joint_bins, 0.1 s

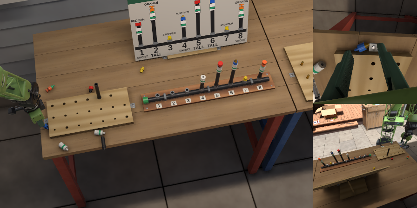R joints -13 40 116 0 23 54, 758 166 53, 2 1 -100, 66 75 2, 43. Torso joints 641. Base. Camera 92 -615 1736, 47 18 -87, 33 -94 -1

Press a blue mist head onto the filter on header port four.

128 130 128 128 128 128 105 128 128 128 128
